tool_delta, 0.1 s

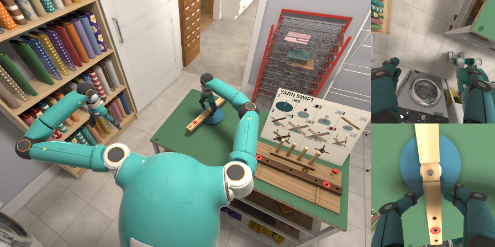R 95 868 866, 6 100 2, 73 -3 -68, 42, tips 0 -30 145, 12 29 146, -12 29 146. L -452 745 656, 0 100 0, 98 0 -20, 126, tips 0 75 145, 12 -74 147, -12 -74 147. Base. Camera 955, -4 75 66, 100 5 0

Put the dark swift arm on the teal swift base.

R495532488499500510501t500500500i500500500m500501501 L500500500
